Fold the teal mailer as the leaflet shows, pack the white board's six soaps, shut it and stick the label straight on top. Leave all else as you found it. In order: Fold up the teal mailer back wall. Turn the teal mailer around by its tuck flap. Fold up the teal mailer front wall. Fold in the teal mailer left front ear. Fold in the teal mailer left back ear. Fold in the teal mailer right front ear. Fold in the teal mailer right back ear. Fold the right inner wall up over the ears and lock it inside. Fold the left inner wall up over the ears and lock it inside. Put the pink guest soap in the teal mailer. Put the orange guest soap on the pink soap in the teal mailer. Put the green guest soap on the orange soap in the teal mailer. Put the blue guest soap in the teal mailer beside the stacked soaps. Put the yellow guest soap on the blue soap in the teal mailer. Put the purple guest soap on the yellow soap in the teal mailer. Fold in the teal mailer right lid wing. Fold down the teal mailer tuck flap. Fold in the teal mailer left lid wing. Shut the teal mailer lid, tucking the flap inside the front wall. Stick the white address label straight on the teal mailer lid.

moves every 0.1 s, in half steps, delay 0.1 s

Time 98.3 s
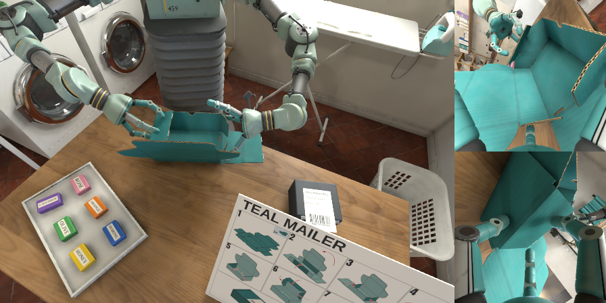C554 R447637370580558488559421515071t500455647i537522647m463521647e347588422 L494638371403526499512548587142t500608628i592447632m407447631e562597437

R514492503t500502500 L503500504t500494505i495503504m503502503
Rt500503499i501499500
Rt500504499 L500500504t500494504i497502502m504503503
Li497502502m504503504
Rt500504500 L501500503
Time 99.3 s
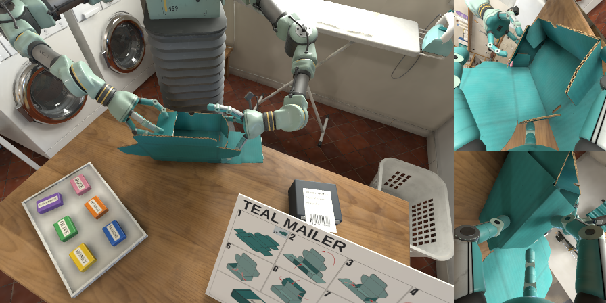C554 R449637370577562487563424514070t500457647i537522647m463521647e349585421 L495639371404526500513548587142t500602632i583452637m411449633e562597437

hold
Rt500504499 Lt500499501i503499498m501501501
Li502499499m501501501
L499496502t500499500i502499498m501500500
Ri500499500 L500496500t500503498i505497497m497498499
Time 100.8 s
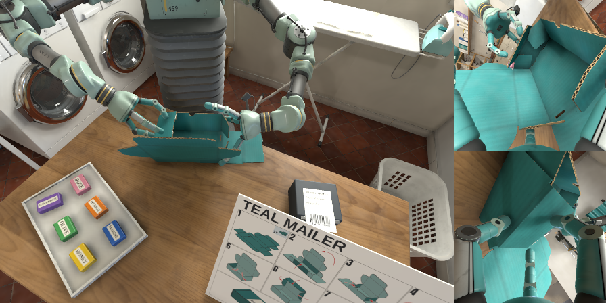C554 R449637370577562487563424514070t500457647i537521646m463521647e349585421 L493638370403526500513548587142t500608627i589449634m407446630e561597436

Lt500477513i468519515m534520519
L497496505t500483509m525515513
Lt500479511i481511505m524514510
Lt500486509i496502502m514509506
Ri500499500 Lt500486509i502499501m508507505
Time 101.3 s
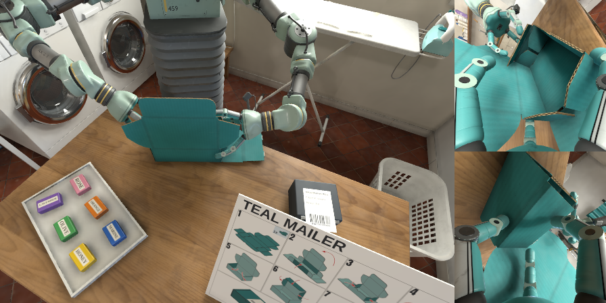C554 R448636370577562487564424514071t500455647i537522646m463521647e349584421 L493638371404527499513548587141t500591640i555469650m430458644e561597436

Rt500504499 Lt501491506i508495499m502505503
R505498503501500503500t500505499 Lt500494503i504498500m502504502
R506500501500500513500 L495496502t500499499i498501500m503502501
R508502497500500527500 L496496503t500503497m502500500
R513504500499504538500t500505500 L498496504t500504497i497501500m501500500
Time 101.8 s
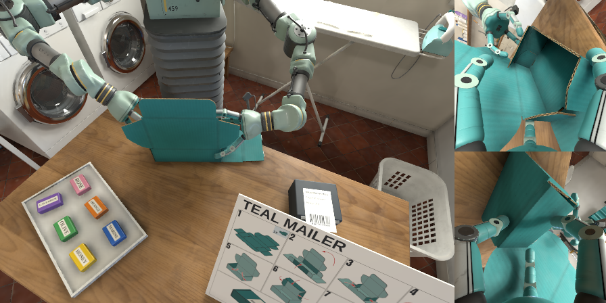C554 R448637370572568487569429514070t500457646i537522646m463521647e351581419 L493638370404526500513548587142t500592640i558466650m427456644e561597436

R517508502500508547500t500502500i499499500m502499500 Lt500503497i501499500m499499500
R518510504498510550500t500504500i494496499m507496499 Lt500504496i506497500m496498498
R515512505499510553500i492495499m508496499 Lt500513490i525486489m483491488
R511514505498510555500t500505499i492495499m508496498 Lt500513489i529483484m479489483
R509516504497510552500t500506499i493495499m506497499 Lt500512489i524486485m481491485
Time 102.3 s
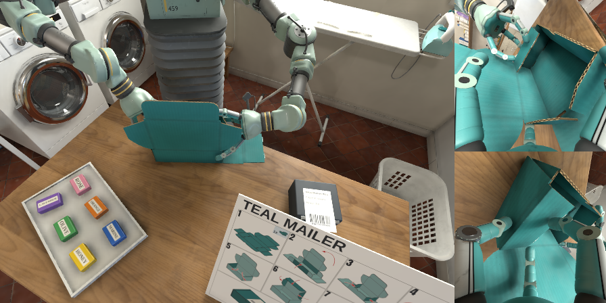C554 R451640370546587484589455510059t500461646i532519646m469518646e362569412 L493638371403526500513548587142t500604631i572459646m417450638e561597436

R505516503497510547500t500506499i494496499m505497499 Lt500504496i514492490m494498495
R501518503498510541500t500506499i495495499m504497499 Lt500503498m499500500
R497524501498508530500t500506499i495494500m504497499 Lm501501501
R492530498t500507499i495492500m505497499 Lt500502499i501499499
R486538497500500500500t500508499i495491501m505497499 Li501500499m502501501
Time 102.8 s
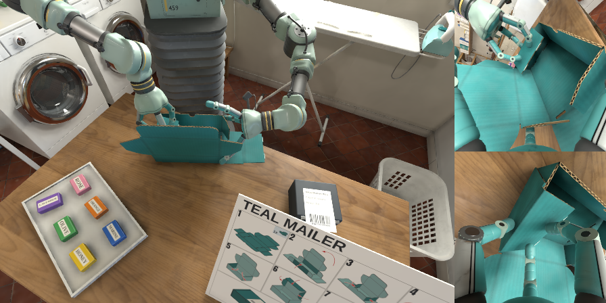C554 R452642371517597482598483504046t500465646i524521643m477513644e381558406 L493638371403526500512548587142t500608627i591448633m407446631e561597436

R480544495500498487500t500509499i494490501m505497499 Lt500498501
R478548496500496478500t500509498i494488501m505497499 Lt500496503m502501501
R477550493498496477500t500510497i493486500m506497498
R478552496499498484500t500510497i493484499m506495498 Lm501501501
R479554497500498491500i492482498m507493497 Lt500499501
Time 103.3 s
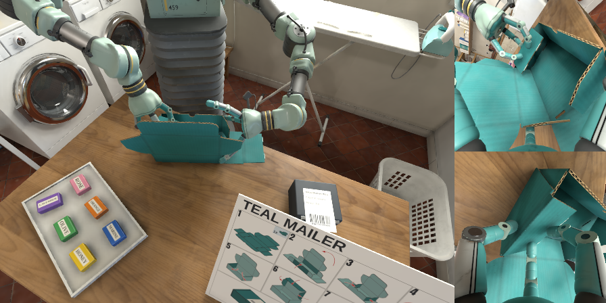C554 R450643370534592481594467507042t500472644i521527643m481516643e370565409 L493638371403526499512548587142t500605630i591448632m409447632e560597436

R481552497t500507499i491479498m508491497
R483552498t500507499i490478497m509489497
R483552498505502509500
R483552498505504513500
Lm502501501
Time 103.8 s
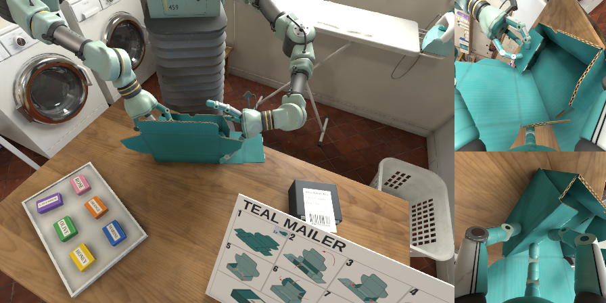C554 R449644370537591481593464508041t500476643i517530643m481520643e368566409 L493638371403526499512548587142t500605630i591448632m408447632e560598436

hold
Rt500505499i492475497m510486496
R485552499
hold
R487544500505502509500i492478497m510488497e517506493
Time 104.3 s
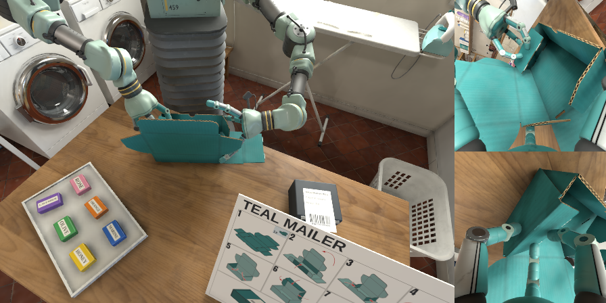C554 R449644370536591480593465508040t500477643i516530643m481520643e368566409 L493638371403526499512548587142t500605630i591448632m410448632e560598436

R496518500502500505500t500498501i499482500m503492500
R502494501501498498500t500488503i511488503m491498503 Lm499500500
R504486500501498489500t500483503i519493504m484503503
R502482501501496480500t500484502i521496504m482506503 Li498501501m501501501
R502480505503494475500i520499503m489503501 L497494505t500492505i490506507m512507508
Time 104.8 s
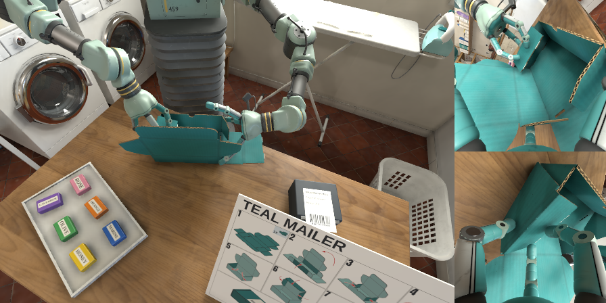C554 R450642369541589481591459509059t500461646i527523645m469521646e365566411 L493639370403526500512548587142t500605630i591448632m409448632e561597436

R499478506502494472500t500497500i516498501 L496494507t500483510i478512513m524514514
R501478503502494472500t500501500i512498500 Lt500478511i472516514m530517514
R502482501502496474500t500502500i501497500m502498500 Lt500487507i481510509m519511509
R504486500500496482500t500508499i489495499m508495499 Lt500486508i487508505m513509506
R504492500i487495499 L496496503t500486509i495503503m509509506
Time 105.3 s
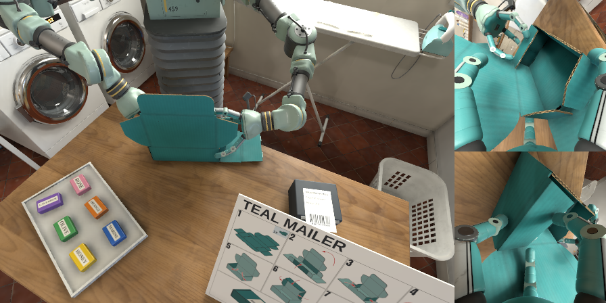C554 R450638369558580484582443511070t500454647i539520647m466519646e357572414 L493638370404526499512548587142t500591639i563463647m429457643e561597436

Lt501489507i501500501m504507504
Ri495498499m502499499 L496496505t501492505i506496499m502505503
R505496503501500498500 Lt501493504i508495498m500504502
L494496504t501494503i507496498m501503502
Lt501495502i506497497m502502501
